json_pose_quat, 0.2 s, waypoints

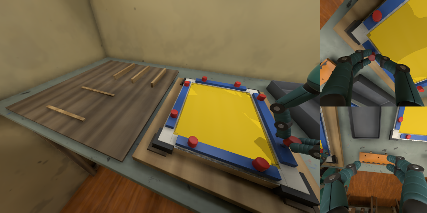R 334 -428 203, 0 0 -100, 1 -100 0, 60, tips 0 -39 145, 12 38 146, -12 38 146. L 342 -195 80, 0 -1 -100, 76 64 -1, 7, tips 0 12 145, 12 -12 146, -12 -13 146. Base. Head 12 41. Camera 191 17 246, 74 15 -66, 20 -98 0
{"right": {"position": [0.334, -0.428, 0.203], "rotation": [0.001, 1.000, 0.003, -0.001], "gripper": 0.060, "thumb": [0.000, -0.039, 0.145], "index": [0.012, 0.038, 0.146], "middle": [-0.012, 0.038, 0.146]}, "left": {"position": [0.342, -0.195, 0.080], "rotation": [0.001, 0.421, 0.907, -0.006], "gripper": 0.007, "thumb": [0.000, 0.012, 0.145], "index": [0.012, -0.012, 0.146], "middle": [-0.012, -0.013, 0.146]}, "base": [0.000, 0.000, 0.000], "head": [0.201, 0.722]}

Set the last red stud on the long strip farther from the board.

{"right": {"index": [0.012, 0.038, 0.147], "middle": [-0.012, 0.038, 0.147]}, "left": {"position": [0.343, -0.194, 0.076], "gripper": 0.000, "thumb": [0.000, 0.001, 0.140], "index": [0.012, -0.003, 0.142], "middle": [-0.012, -0.002, 0.142]}, "head": [0.201, 0.721]}
